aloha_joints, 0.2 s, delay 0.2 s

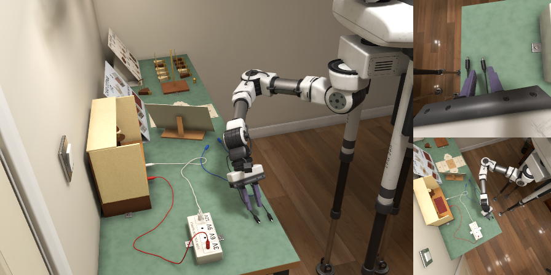R joints 49 86 -99 123 -78 59 -39, 590 201 866, -17 49 -85, 95 31 -1, 27. Torso joints 647. Base. Camera 767 1101 1680, -4 -86 -52, -99 9 -7
[0.848, 1.501, -1.733, 2.147, -1.368, 1.030, -0.687, 0.24, 0.647, 0.000, 0.000, 0.000]

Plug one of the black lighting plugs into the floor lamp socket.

[0.898, 1.366, -1.782, 2.113, -1.360, 0.946, -0.800, 0.24, 0.647, 0.000, 0.000, 0.000]
